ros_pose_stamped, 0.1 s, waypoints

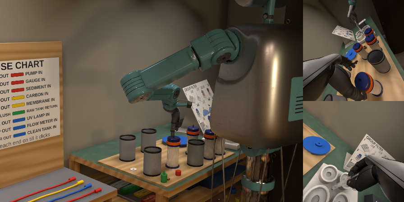R 513 -345 186, 1 1 -100, 99 13 2, 8, tips 15 35 124, 24 58 125, 6 59 124. L 365 139 174, 0 0 -100, -71 70 0, 77, tips 15 -1 124, 24 -92 125, 6 -93 125. Base. Camera -934 1183 658, 80 -56 -21, -57 -82 3
right_pose: {position: {x: 0.5128, y: -0.3448, z: 0.1858}, orientation: {x: 0.658, y: 0.753, z: 0.008, w: 0.002}}
right_gripper: {position: 0.0081}
right_thumb: {thumb_x: 0.0151, thumb_y: 0.0354, thumb_z: 0.1241}
right_index: {index_x: 0.0236, index_y: 0.0584, index_z: 0.1251}
right_middle: {middle_x: 0.0063, middle_y: 0.0587, middle_z: 0.1238}
left_pose: {position: {x: 0.3648, y: 0.1393, z: 0.1742}, orientation: {x: 0.386, y: -0.922, z: -0.002, w: 0.000}}
left_gripper: {position: 0.0765}
left_thumb: {thumb_x: 0.0149, thumb_y: -0.0011, thumb_z: 0.1244}
left_index: {index_x: 0.0236, index_y: -0.0923, index_z: 0.1251}
left_middle: {middle_x: 0.0060, middle_y: -0.0928, middle_z: 0.1254}
base: {forward: 0.0000, left: 0.0000, turn_left: 0.000}

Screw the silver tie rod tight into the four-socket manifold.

right_pose: {position: {x: 0.5118, y: -0.3448, z: 0.1915}, orientation: {x: 0.657, y: 0.754, z: 0.003, w: -0.001}}
right_gripper: {position: 0.0000}
right_thumb: {thumb_x: 0.0162, thumb_y: 0.0432, thumb_z: 0.1213}
right_index: {index_x: 0.0227, index_y: 0.0542, index_z: 0.1241}
right_middle: {middle_x: 0.0062, middle_y: 0.0552, middle_z: 0.1223}
left_pose: {position: {x: 0.3650, y: 0.1394, z: 0.1743}, orientation: {x: 0.386, y: -0.922, z: -0.002, w: 0.000}}
left_gripper: {position: 0.0770}
left_thumb: {thumb_x: 0.0150, thumb_y: -0.0007, thumb_z: 0.1243}
left_index: {index_x: 0.0236, index_y: -0.0925, index_z: 0.1251}
left_middle: {middle_x: 0.0060, middle_y: -0.0930, middle_z: 0.1254}
base: {forward: 0.0000, left: -0.0001, turn_left: 0.000}
